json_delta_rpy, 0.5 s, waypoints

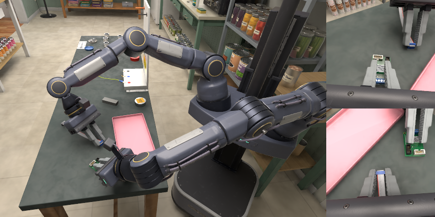R 562 -367 19, -8 62 -78, 99 12 0, 17. L 630 -286 22, 3 -82 -57, -100 -4 0, 13. Camera 854 73 584, -66 -41 -63, -57 82 7

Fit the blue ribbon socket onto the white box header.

{"right": {"position": {"x": 43.3, "y": 77.8, "z": 153.6}, "rotation": {"roll": -4.2, "pitch": -0.1, "yaw": -6.5}, "grip": 0.00}, "left": {"position": {"x": -7.4, "y": 61.6, "z": 110.6}, "rotation": {"roll": 0.1, "pitch": -0.1, "yaw": -7.4}, "grip": 0.00}}
